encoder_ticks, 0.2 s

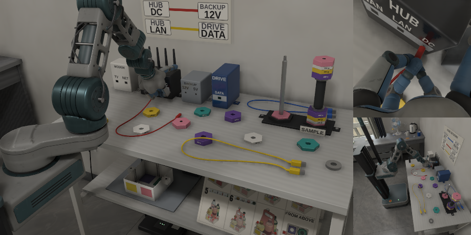R joints 48 -57 29 118 -3 -5 108, 666 -30 844, 60 15 -78, -6 -97 -23, 0, tips 0 -6 157, 125 0 137, 0 9 156, 11 0 140. Torso joints 546. Base. Camera -444 -808 1442, 75 48 -47, 50 -86 -7
2596,1401,2376,3395,2014,1985,3272,0,0,-6,157,125,0,137,0,9,156,11,0,140,546,0,0,2048

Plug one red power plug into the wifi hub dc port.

2590,1411,2386,3373,2013,1989,3270,0,0,4,150,125,0,137,0,-9,144,-6,0,152,546,0,0,2048
